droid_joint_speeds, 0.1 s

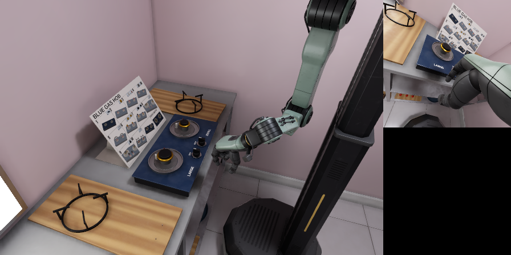R joints -80 -8 122 -40 -108 74, 262 298 158, 2 0 -100, 99 -17 2, 25, tips 19 25 149, 20 87 150, 8 53 90, -13 48 80. Torso joints 776. Base. Camera 47 960 865, 38 -70 -61, -87 -49 1

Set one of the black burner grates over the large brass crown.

[0.00, 0.00, 0.00, 0.00, 0.00, 0.00, 0.78, 0.000, 0.000, 0.000, 0.000, 0.000, 0.000, 0.000, 0.000, 0.000, 0.000, 0.000, 0.000, 0.000, 0.119, 0.002, 0.50]
